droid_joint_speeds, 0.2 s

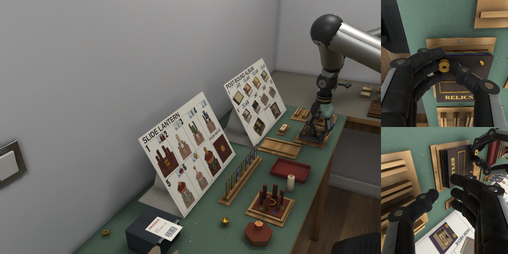R joints 86 73 -99 119 -45 23 51, 440 -178 101, 1 71 -71, 1 71 71, 17, tips 0 -18 145, 23 17 146, 0 17 147, -23 17 147. L joints 115 5 -125 115 -51 10 9, 411 7 55, 0 0 -100, 99 -11 0, 14, tips 0 16 145, 23 -10 146, 0 -15 146, -23 -10 145. Torso joints 709. Base. Camera 213 1349 785, 47 -75 -47, -86 -51 -5

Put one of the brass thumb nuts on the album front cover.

[0.00, 0.00, 0.00, 0.00, 0.00, 0.00, 0.00, 0.86, 0.000, 0.000, 0.000, 0.000, 0.000, 0.000, 0.000, 0.000, 0.000, 0.000, 0.000, 0.000, 0.24, -0.16, -0.28, 0.03, 0.38, 0.11, -2.12, 1.00, 0.000, 0.000, 0.000, 0.000, 0.000, 0.000, 0.000, 0.000, 0.000, 0.000, 0.000, 0.000, 0.000, 0.000, 0.000, 0.00]
